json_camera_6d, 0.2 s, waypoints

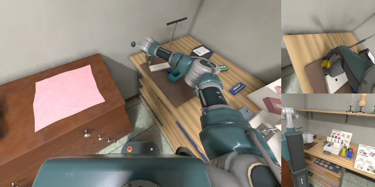R 68 -258 753, 0 51 86, 42 -78 46, 25, tips 15 24 124, 24 64 125, 6 64 126, -10 41 57, -21 40 52. Base. Head 0 59. Camera 542, 0 -51 -86
{"arm": {"position": [0.068, -0.258, 0.753], "rotation": [-0.906, -0.365, 0.213, 0.423, -0.779, 0.462], "gripper": 0.025, "thumb": [0.015, 0.024, 0.124], "index": [0.024, 0.064, 0.125], "middle": [0.006, 0.064, 0.126], "ring": [-0.010, 0.041, 0.057], "little": [-0.021, 0.040, 0.052]}, "base": [0.000, 0.000, 0.000], "head": [-0.001, 1.027]}

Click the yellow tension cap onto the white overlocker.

{"arm": {"position": [0.068, -0.259, 0.753], "rotation": [-0.905, -0.364, 0.218, 0.424, -0.775, 0.468], "gripper": 0.010, "thumb": [0.016, 0.034, 0.122], "index": [0.023, 0.060, 0.124], "middle": [0.006, 0.058, 0.124], "ring": [-0.010, 0.041, 0.057], "little": [-0.021, 0.041, 0.051]}, "base": [0.000, 0.000, 0.001], "head": [-0.001, 1.027]}
